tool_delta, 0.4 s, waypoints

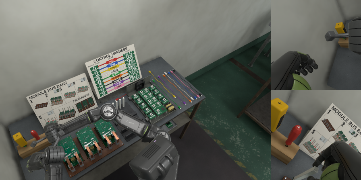R -446 1127 535, -3 100 4, -57 -5 82, 10, tips 16 29 124, 16 64 126, 7 43 74, -10 40 66, -21 39 60. L -376 959 311, 0 100 0, 99 0 -13, 65, tips 15 -6 124, 21 -87 125, 4 -87 125, -13 -87 122, -28 -90 109. Base. Camera 1339, 4 78 63, 100 -5 0

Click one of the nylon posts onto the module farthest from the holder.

R500500499500500500493t499504500i500493500m500500500r500500500l500500500 L500500500500500500501t500500500m500500500r500500500l501500500 B500500500
